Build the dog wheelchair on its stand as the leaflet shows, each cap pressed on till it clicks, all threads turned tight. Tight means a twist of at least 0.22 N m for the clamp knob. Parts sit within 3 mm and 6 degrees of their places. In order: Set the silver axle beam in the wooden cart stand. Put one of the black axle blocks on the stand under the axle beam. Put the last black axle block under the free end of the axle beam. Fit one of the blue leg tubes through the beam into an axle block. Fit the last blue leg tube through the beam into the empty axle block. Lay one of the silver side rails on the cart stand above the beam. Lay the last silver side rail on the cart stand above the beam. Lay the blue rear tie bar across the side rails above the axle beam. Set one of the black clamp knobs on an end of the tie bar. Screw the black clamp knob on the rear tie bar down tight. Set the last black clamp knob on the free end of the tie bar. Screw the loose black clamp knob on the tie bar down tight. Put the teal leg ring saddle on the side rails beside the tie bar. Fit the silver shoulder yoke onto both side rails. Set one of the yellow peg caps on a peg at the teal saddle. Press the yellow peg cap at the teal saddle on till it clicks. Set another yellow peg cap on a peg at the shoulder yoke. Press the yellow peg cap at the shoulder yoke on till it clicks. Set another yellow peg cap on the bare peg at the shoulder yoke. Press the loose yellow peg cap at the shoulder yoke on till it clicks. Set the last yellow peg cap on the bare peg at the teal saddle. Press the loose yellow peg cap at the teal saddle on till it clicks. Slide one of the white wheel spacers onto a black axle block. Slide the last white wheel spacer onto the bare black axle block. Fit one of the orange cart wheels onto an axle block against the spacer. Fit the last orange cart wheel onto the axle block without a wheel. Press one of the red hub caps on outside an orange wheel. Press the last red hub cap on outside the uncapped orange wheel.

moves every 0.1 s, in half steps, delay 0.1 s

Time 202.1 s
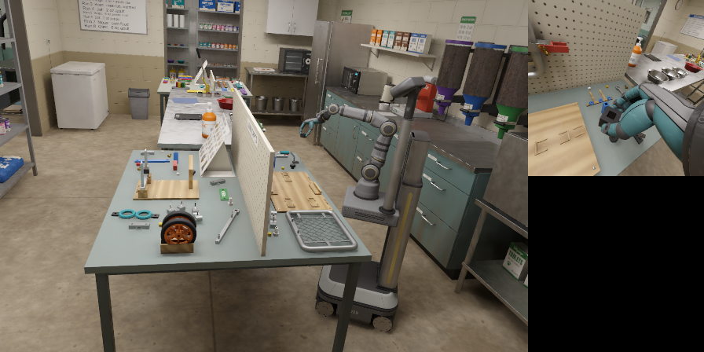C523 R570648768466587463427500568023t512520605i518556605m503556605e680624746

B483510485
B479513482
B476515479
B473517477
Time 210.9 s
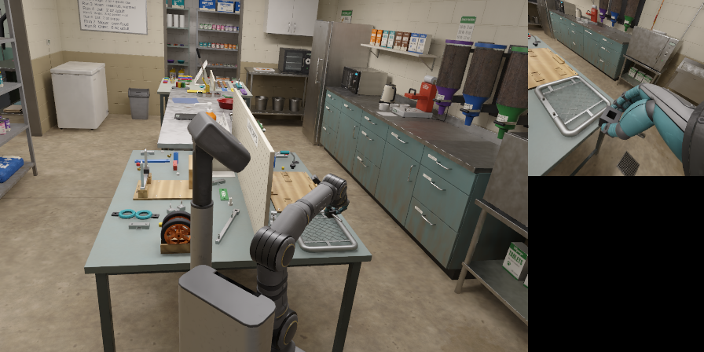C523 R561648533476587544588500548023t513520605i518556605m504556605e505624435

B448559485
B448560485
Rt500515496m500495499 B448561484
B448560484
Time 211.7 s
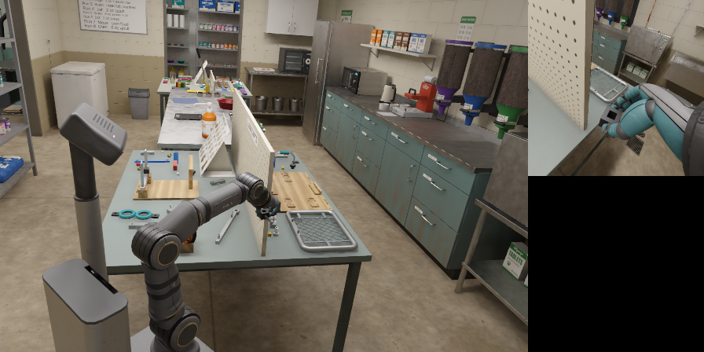C523 R507648524480587546592500540023t512520604i518556605m504557606e447624432

B449558485
B449558485
Rt502514497m500494498 B450557485
B451556485
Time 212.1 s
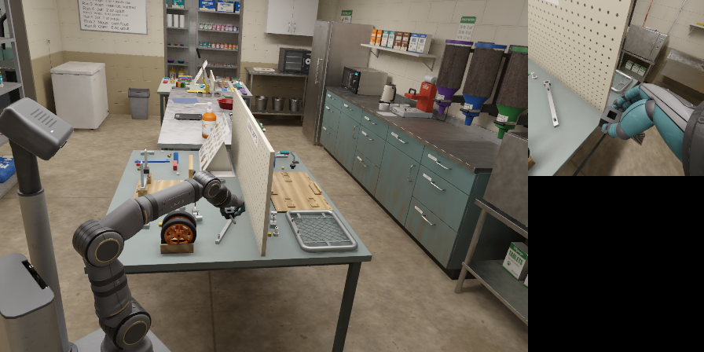C523 R479648521482587547593500536023t512520604i518556605m504557606e415624432

B452555485
B453554486
B454552486
B456551486
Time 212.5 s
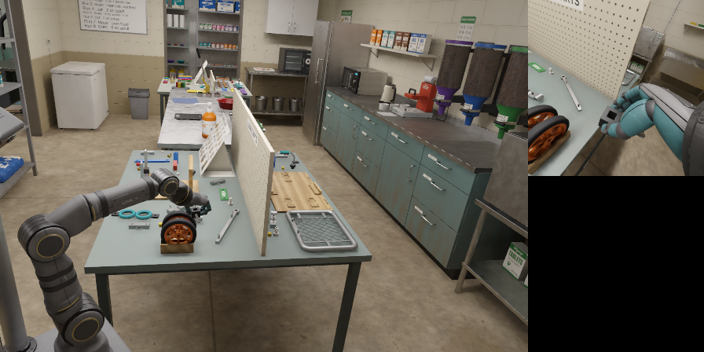C523 R452648520484587547595500532023t512520605i518556605m504556606e384624433

B457550487
B458548488
B459546488
B461544488
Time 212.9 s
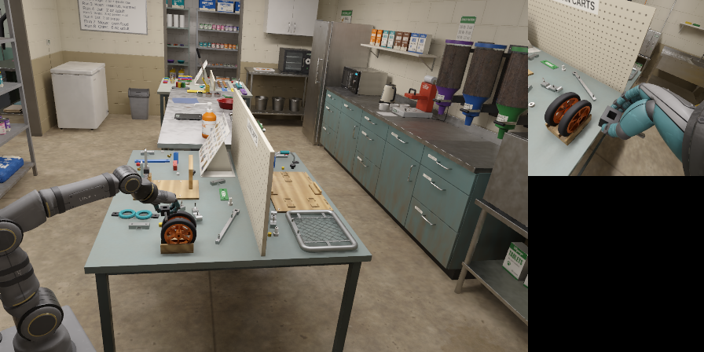C523 R426648519486587548596500528023t512520605i518556605m504556606e350624436

B462543488
B464541489
B466539490
B468536490
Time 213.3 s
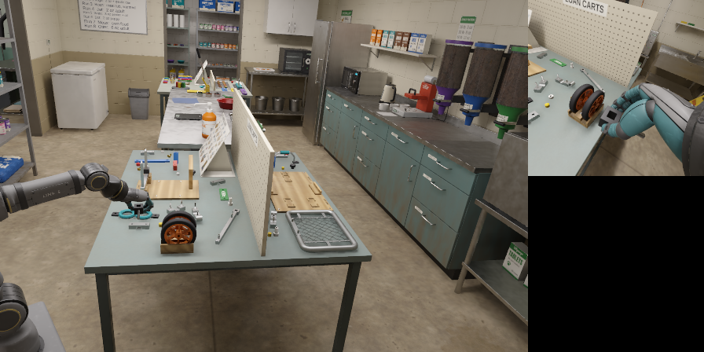C523 R406648520488587549597500525023t512520605i518556605m504556606e327624439

B470534491
Rt503515496 B472532492
B474530492
B476527492
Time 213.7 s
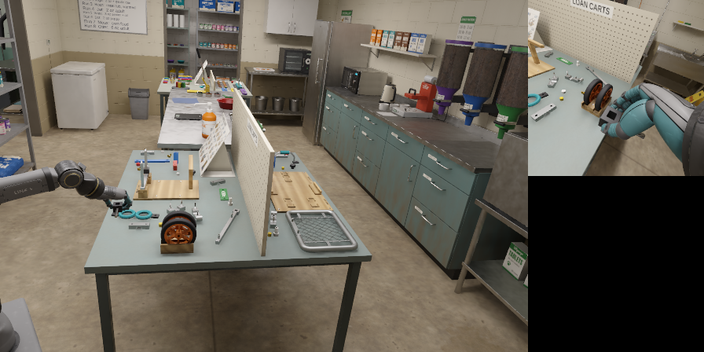C523 R392648521489587549597500522023t513520605i518556605m504556606e314624442

B478525493
B480523494
B482520495
B484517496
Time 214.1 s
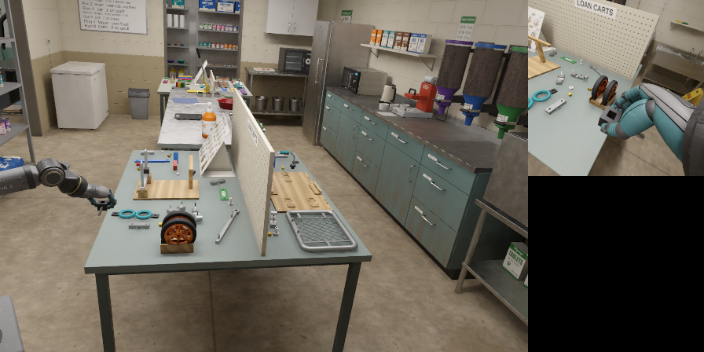C523 R380648522490587549598500520023t514520605i518556605m504556606e300624444

Rt500515496 B487514496
B489512497
B491510497
B494507498
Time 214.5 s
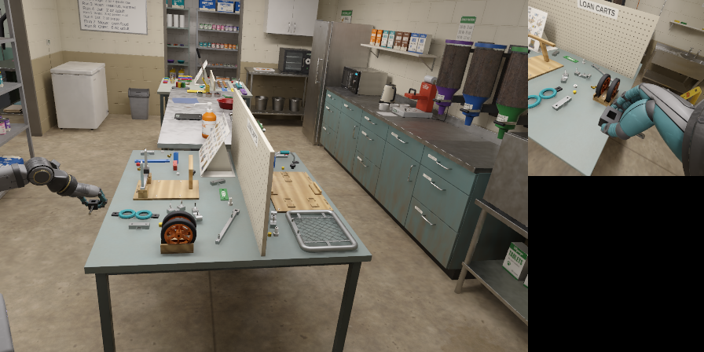C523 R372648522490587549598500519023t513520605i518556605m504556606e290624446

B497504499
hold
hold
hold
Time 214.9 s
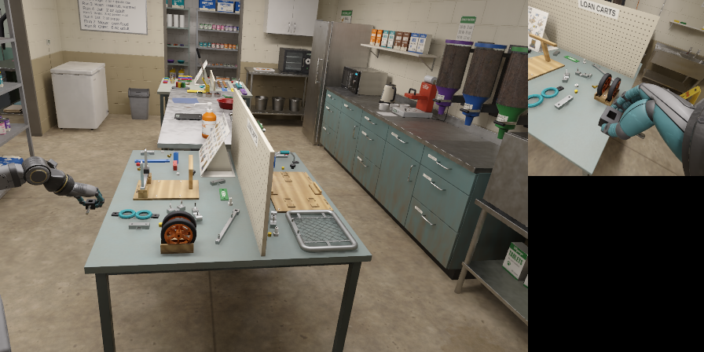C523 R371648522490587549598500519023t513520605i518556605m504556606e289624446

B501503500
B504509499
B509518499
B513528498
B517537498
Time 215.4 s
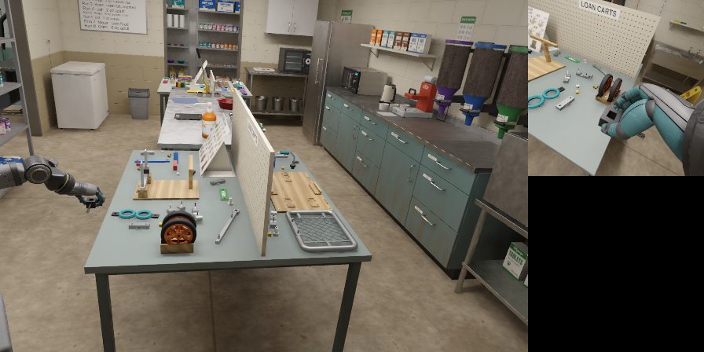C523 R371648525490586549598500519023t513520605i518556605m504556606e288624450

B521544497
B524550497
B527556496
B529560496
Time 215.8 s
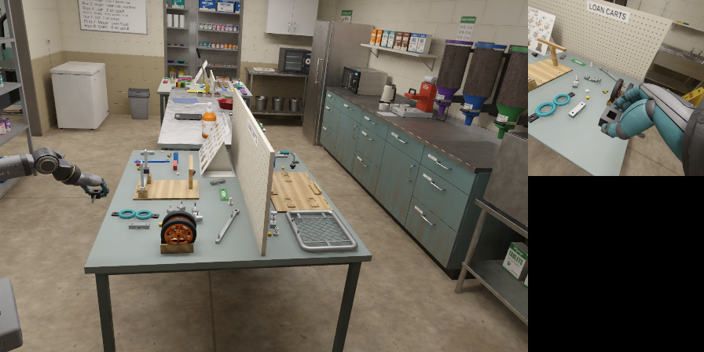C523 R367648547491586549598500518023t513520605i518556605m504556606e283624476

B530563495
B531564495
B531564496
B530563496
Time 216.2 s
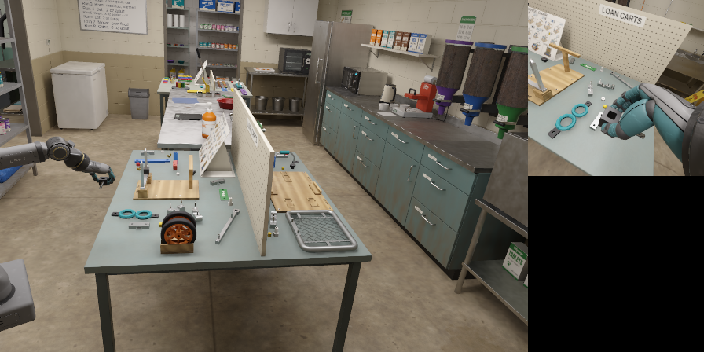C523 R364648572491587549599500517023t513520605i518556605m504556606e279624497

B528560496
B526555496
B524549497
B520543497
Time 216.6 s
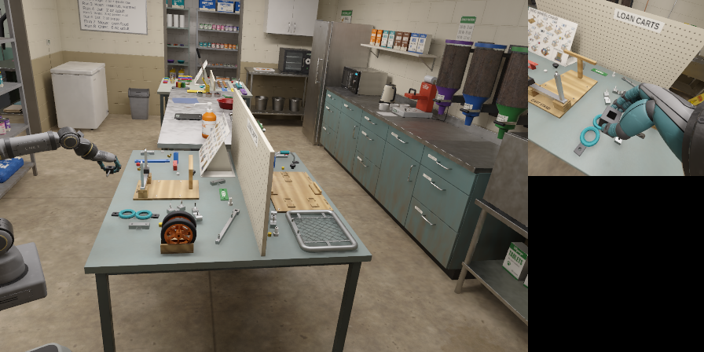C523 R360648601492587549599500516023t513520605i518556605m504556606e274624530

B517536498
B513527498
B509517499
B504508499
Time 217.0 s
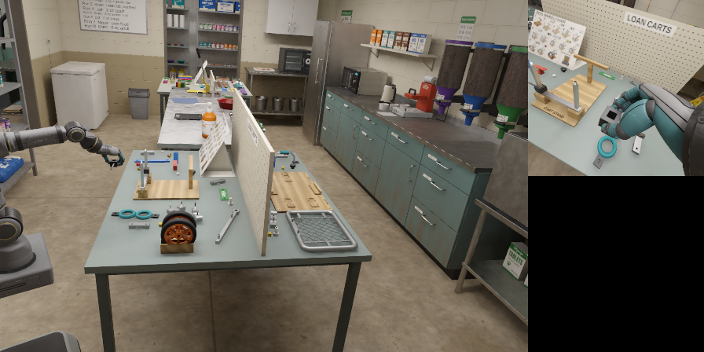C523 R358648616492587549599500515023t513520605i518556605m504556606e272624544

hold
hold
hold
hold
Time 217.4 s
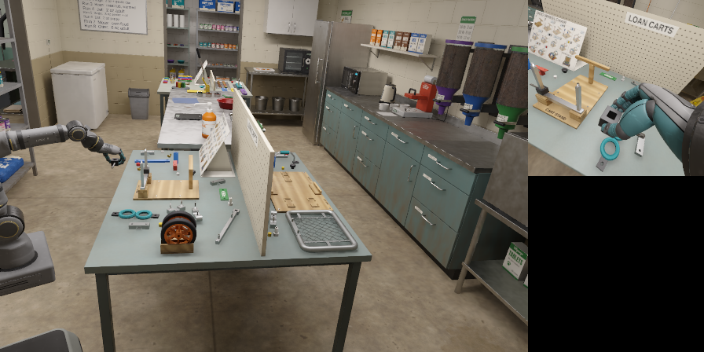C523 R358648617492587550599500515023t513520605i518556605m504556606e272624544

R511500517
R522502536
R537502563
R545504583
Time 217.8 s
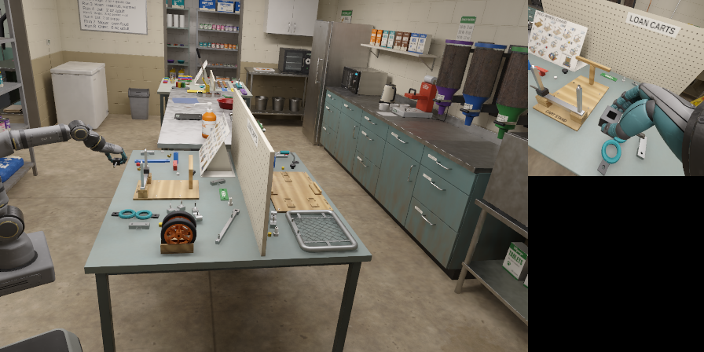C523 R360648620492587549599500515023t513520605i518556605m504556606e274623545

R554504599
R557504606499498498500
R556506604
R552508595
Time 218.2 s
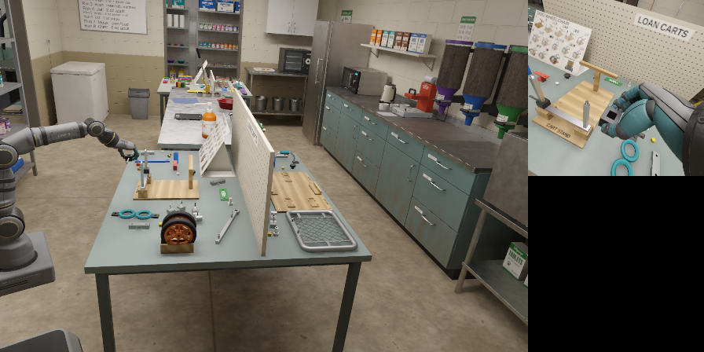C523 R368649636492587549599500516023t513520605i518556605m504556606e286623554

R540512576
R530514552
R517512530
hold
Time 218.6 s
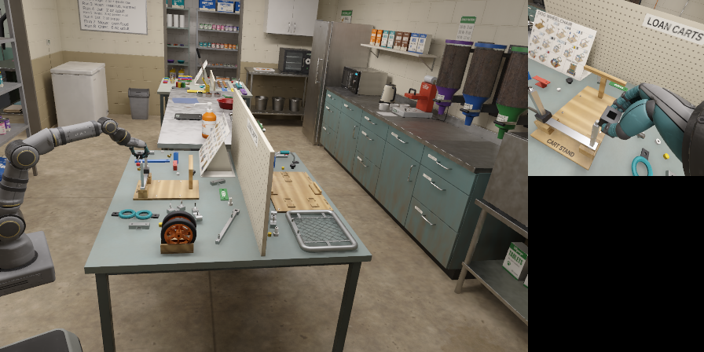C523 R375651648492587549599500516023t513520605i518556605m504556606e298627564

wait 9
R501498497
hold
hold
R498504512499498498500
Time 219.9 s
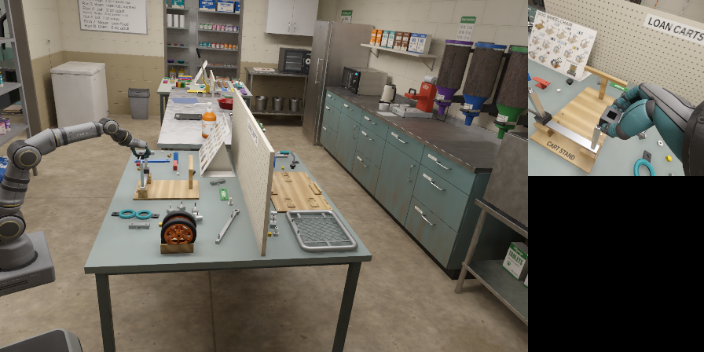C523 R375652649493587549599500516023t513520605i518556605m504556606e298627564

R495508524
R494516526
R495518519499498498500
R499516509
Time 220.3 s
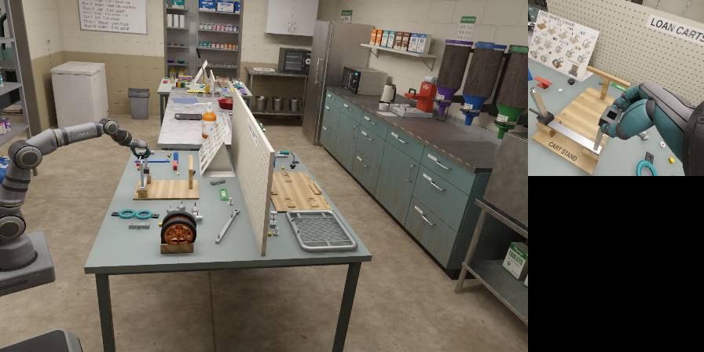C523 R374653652493587548599499517023t513520605i518556605m504556606e299627566

hold
hold
hold
hold
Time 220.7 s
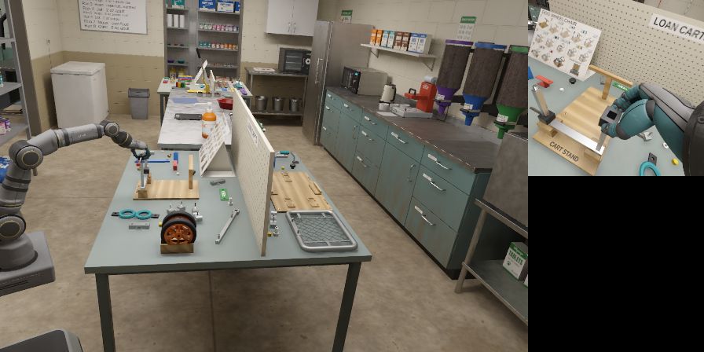C523 R374655653493587548598498517023t513520605i518556605m504556606e299627566

R501502497
R501506497
R501512497
R502514499
R502514499
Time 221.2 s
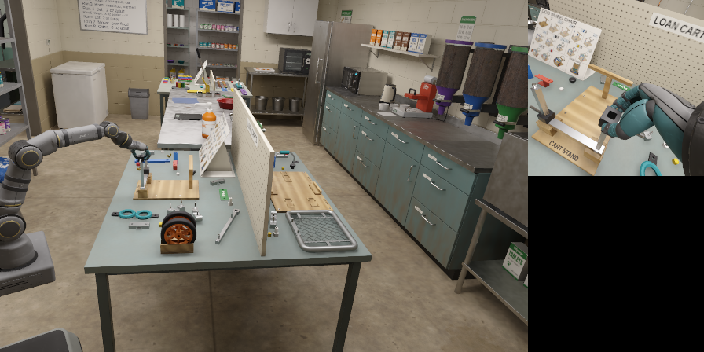C523 R374656653493587548598498517023t513520605i518556605m504556606e299627566

R502514499
R500514500
R500514500
R500514500
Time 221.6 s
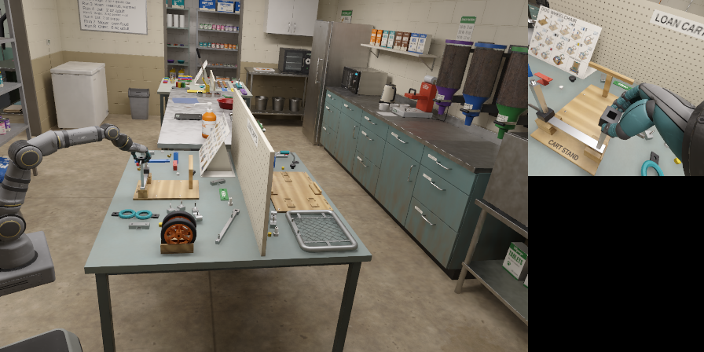C523 R374659653493587548598498517023t513520605i518556605m504556606e299627565

R502516499
R502512499
hold
hold
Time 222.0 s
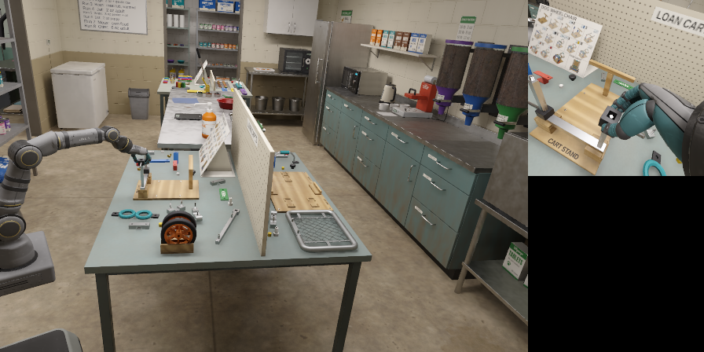C523 R374661653493587548598498517023t513520605i518556605m504556606e299627565

R501500497
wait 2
R502516499
R502534499
R502550499
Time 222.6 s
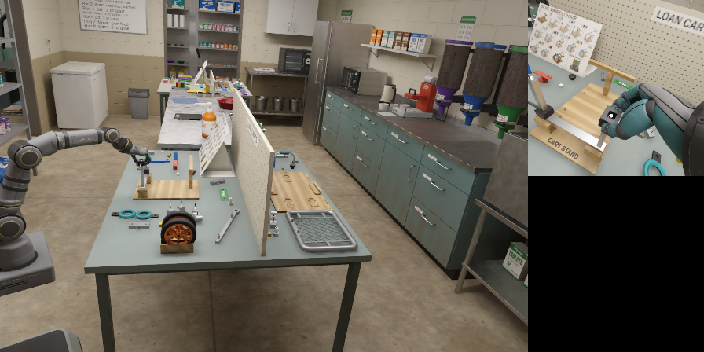C523 R374662653493587548598498517023t513520605i518556605m504556606e299627565

R500556500
R500558500
R500558500
R501558497
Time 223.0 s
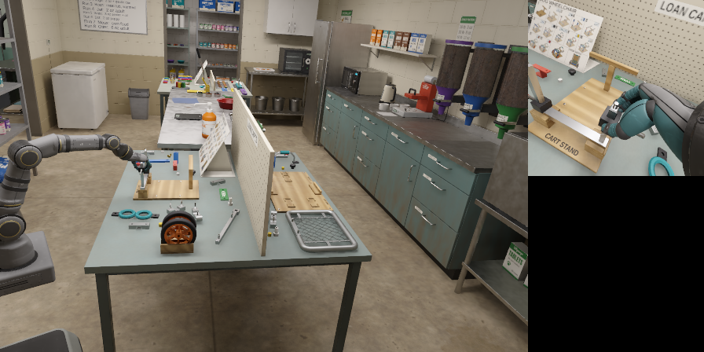C523 R374672653493587548598498517023t513520605i518556605m504556606e299627565

R501556497
R502556499
R502556499
R502552499
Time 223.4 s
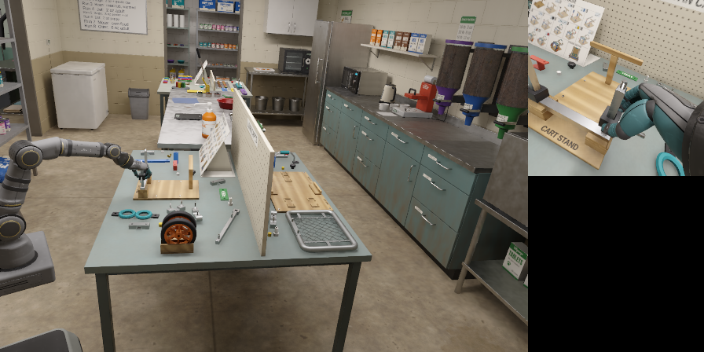C523 R374681653493587548598498517023t513520605i518556605m504556606e300627566

R502544499
R499530498
Ri500491498m499494498
hold
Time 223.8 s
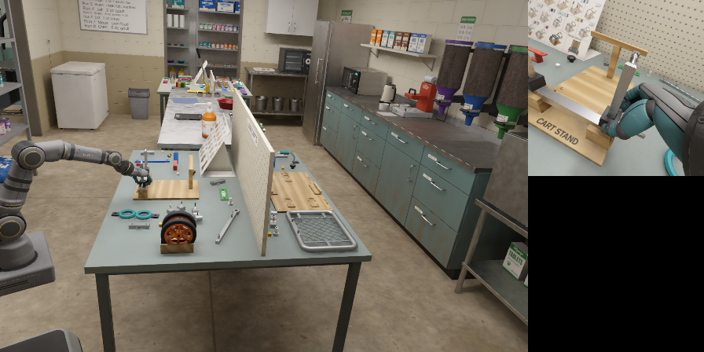C523 R374688653493587548598498517023t513520605i518556605m504556606e300628567

R502500499
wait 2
Rt500511498i500493498m500496499
Rt500504499i500498499m500499499
Rt500499500i500501500m500501500
Rt500499500i500501500m500501500
Rt500499500i500502500m500502500
Rt500498500i500503500m500503500
Rt500495500i500506500m500507500
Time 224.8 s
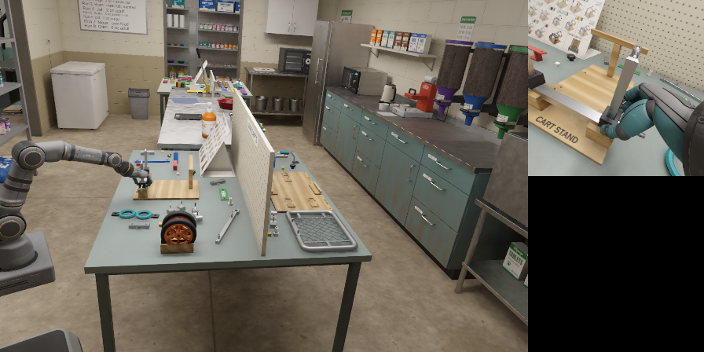C523 R374688653493587548598498517027t513518605i519558605m503557606e300628567

Rt500492500i500509500m500509500
R500500500501500502500t500495500i499507500m501507500
hold
hold
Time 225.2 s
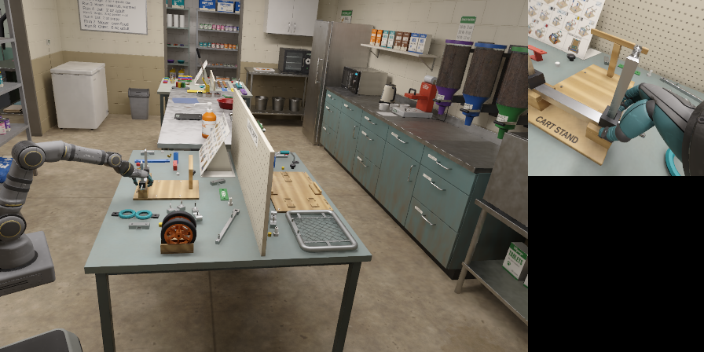C523 R374688653493587548598498517042t513512605i518566605m503566606e300628567

hold
R503496497
R504480488
R504460479
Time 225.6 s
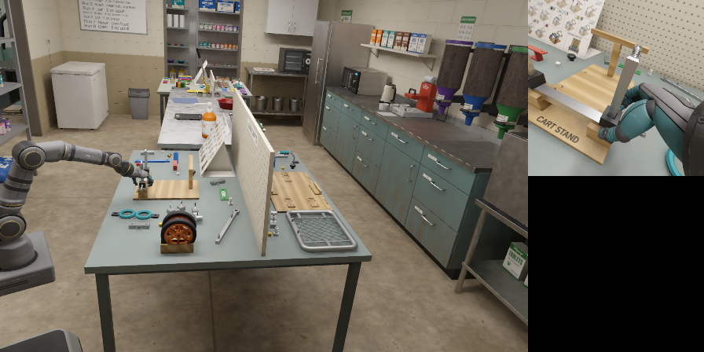C523 R374688652492587548598499517043t513511605i518567605m503567606e300628567

R503442477
R501432482
R502428488
R502424495
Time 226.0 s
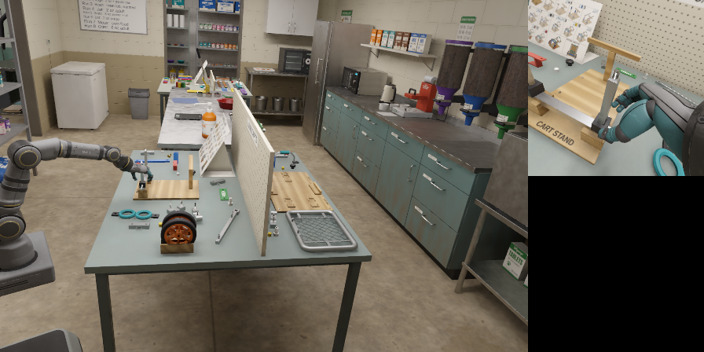C523 R374678649493587548598499517043t513511605i518567605m503567606e298626564

R501424497
R501420497
R502410499
R496398502497500499500
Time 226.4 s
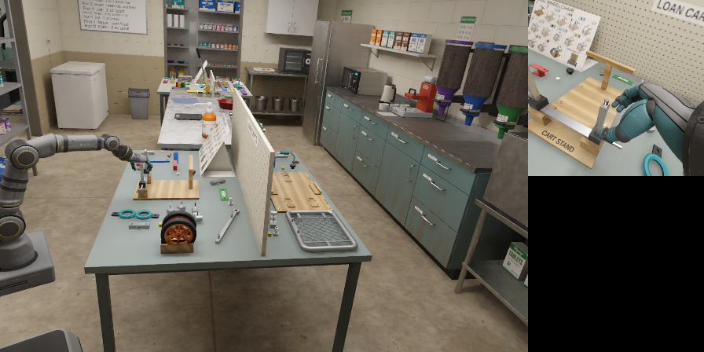C523 R374665649492587548598499517043t513511605i518567605m503567606e297626563

R476394516490498498500
R452402535483496496500
R422432556472494496500
R404462570465494495500
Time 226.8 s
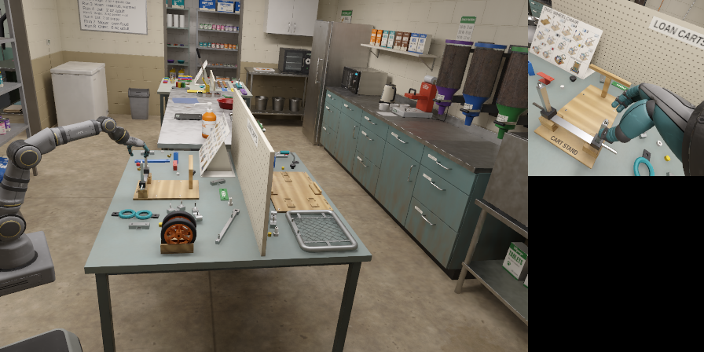C523 R368649653493591541598499519043t513511605i518567605m503567606e298627567

R399486574463494494500
R404494570465494495500
R423498556472496496500
R444498538480496498500
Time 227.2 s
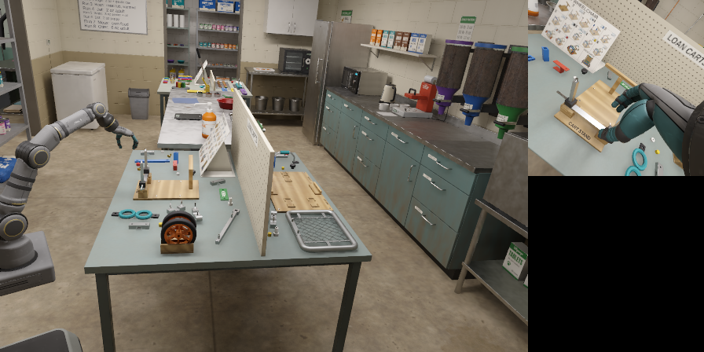C523 R353647663495597524597500522043t513511605i518567605m503567606e299631576

R468500522488498498500
hold
hold
hold
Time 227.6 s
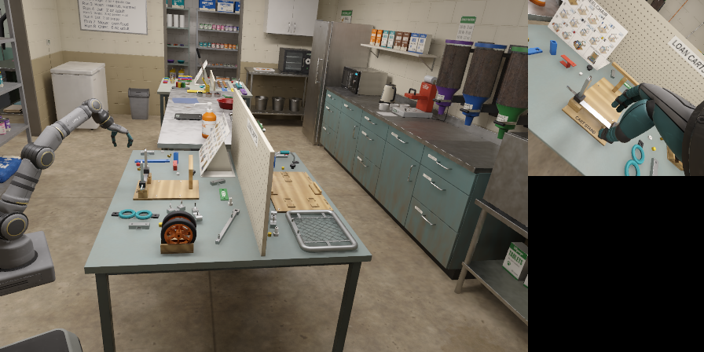C523 R348647667496598517597500523043t513511605i518567605m503567606e299635584

hold
B501502499
B504509498
B507518496
B511529494
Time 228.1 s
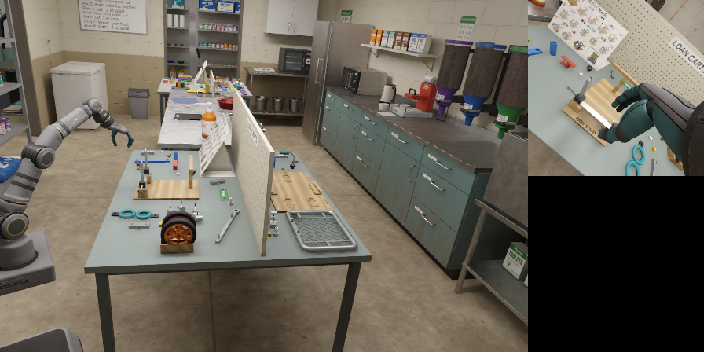C523 R348647670496598517597500523043t513511605i518567605m503567606e298635588

B515538492
B519546490
B522552489
B525557487
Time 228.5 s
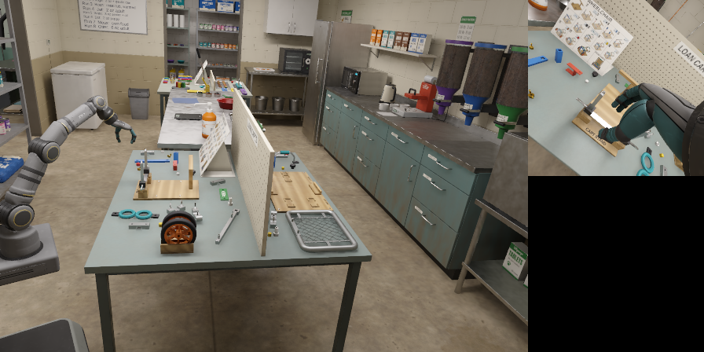C523 R347647687496598517598500520043t513511605i518567605m503567606e295635606

B526561486
R502500499 B527564486
B527566486
B527565486
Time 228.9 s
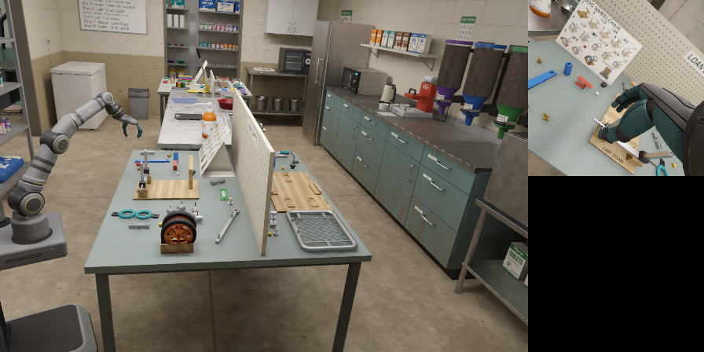C523 R348647712497598517599500516043t513511605i518567605m503567606e293635633

B526562486
B524558487
B522553488
B520547490
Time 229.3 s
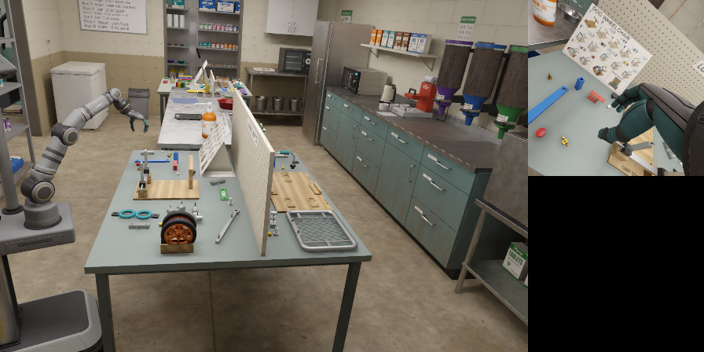C523 R349647735497598517599500513043t513511605i518567605m503567606e291635658

B516539492
B512530493
B508521495
B505511498
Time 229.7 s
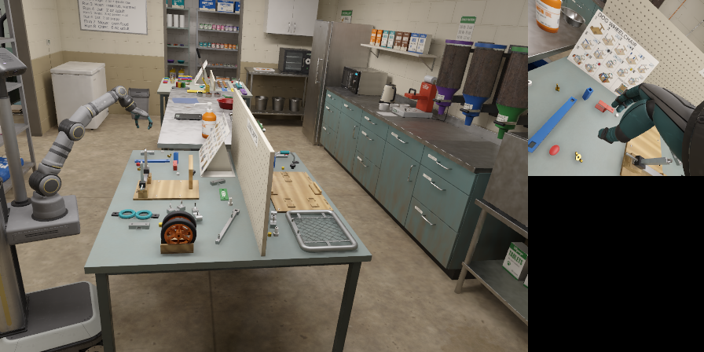C523 R350647748498598517599500510043t513511605i518567605m503567606e291635672

B502507495
B503515484
B506530469
B509544456
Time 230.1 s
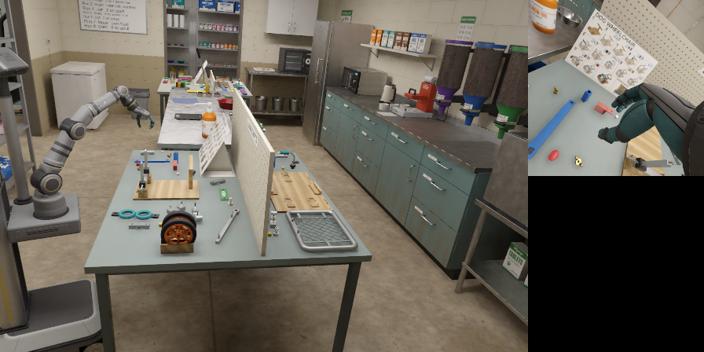C523 R354647749499598518600500506043t513511605i518567605m503567606e291635677

B512553446
B513558441
B513558440
B512553445
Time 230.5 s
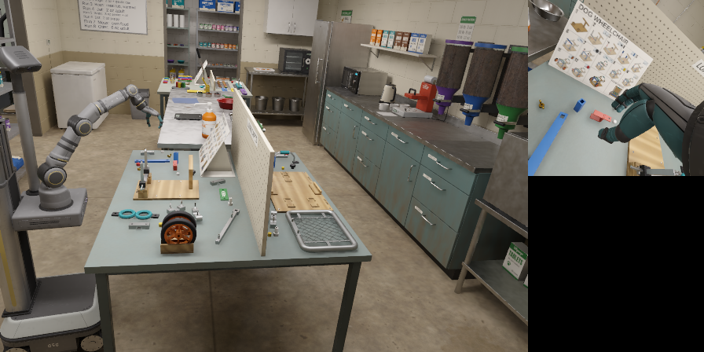C523 R366647756501598517599500490043t513511605i518567605m503567606e292635694

B510544454
B507531468
B503516483
hold
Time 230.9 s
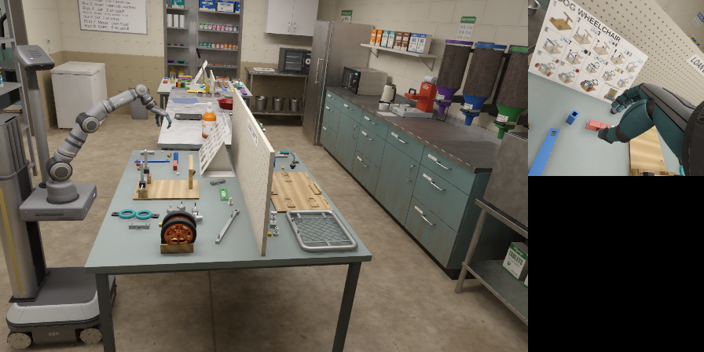C523 R375648759503598517598500480043t513511605i518567605m503567606e295635704

hold
hold
hold
hold
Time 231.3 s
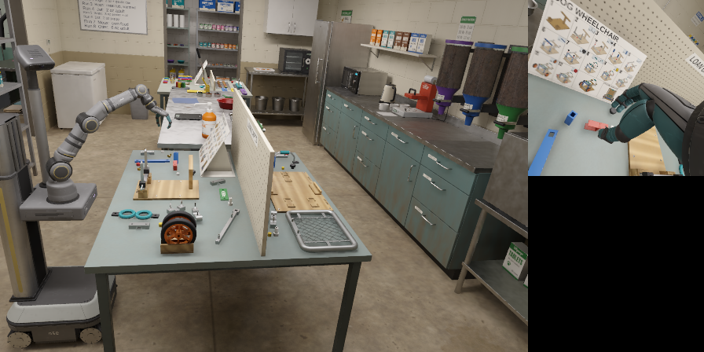C523 R375647758503598517598500480043t513511605i518567605m503567606e295635704

hold
R508518503t500502500i500499500m500498500
R515538511t500504500i500498500
R528566521t500509499i500495499m500497499
R536586529t500502500i500498500
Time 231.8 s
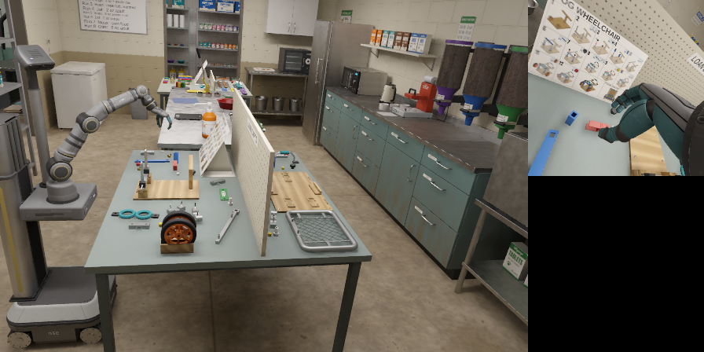C523 R375650759503598517598500480041t513513605i518566605m504566606e295635704

R542602533500498500500t500499500m500499500
R545610535
R542604534t500498500
R538592530
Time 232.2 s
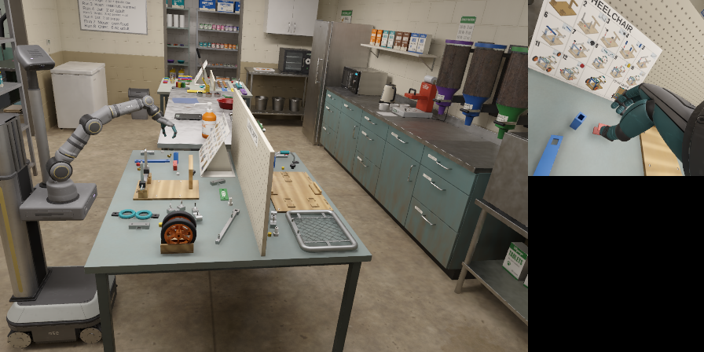C523 R383667765503599517598501480037t513515605i518564605m504564605e299640707

R529572523
R521550515
R512528508
hold
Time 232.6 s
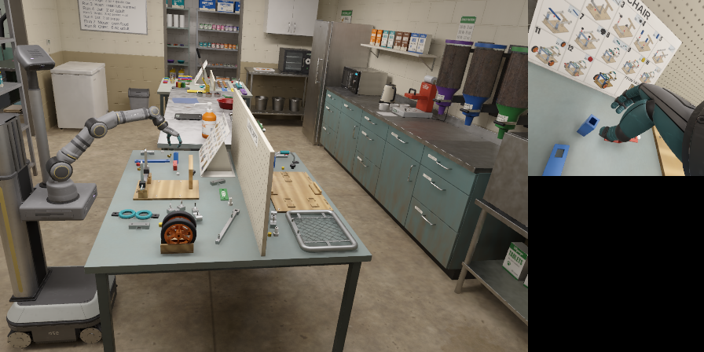C523 R387679769503599517598500480037t512514605i518564605m504564605e302644710

hold
hold
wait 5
R502520504500498500500
R501540508
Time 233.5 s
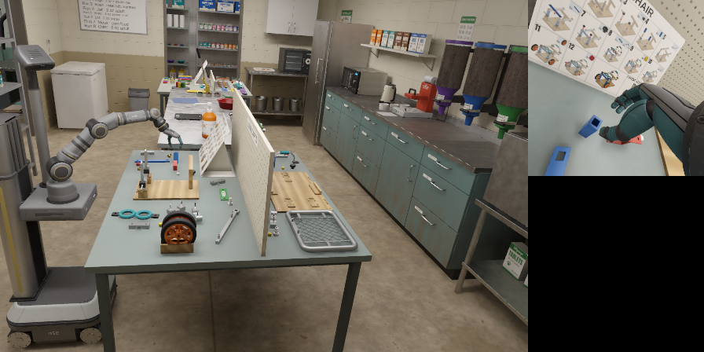C523 R388680769503598517598500481037t512514605i518564605m504564605e302644710

R500556511
R500556511500498500500
R501552508
R502546506
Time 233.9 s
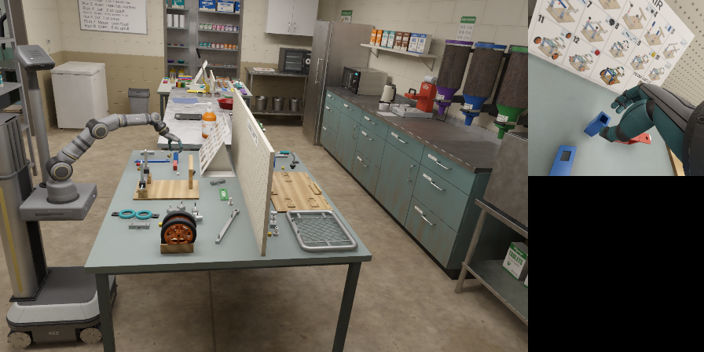C523 R388689771503599517598500482037t512514605i518564605m504564605e303645711

R502532504
hold
hold
hold
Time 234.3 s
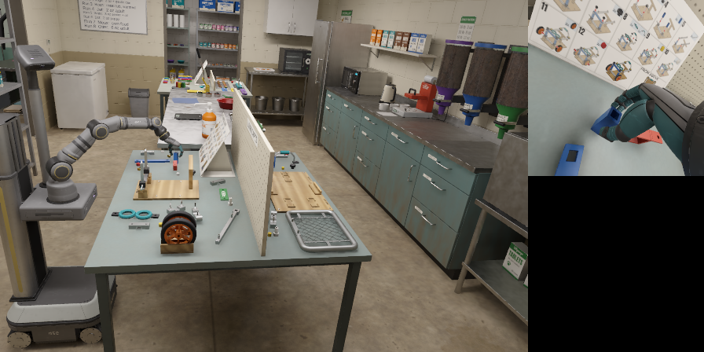C523 R388694772503599517598500482037t512514605i518564605m504564605e303645712

hold
Rt500505500i500495500m500495500
hold
Rt500505500i500495500m500494500
Rt500504500i500495500m500494500
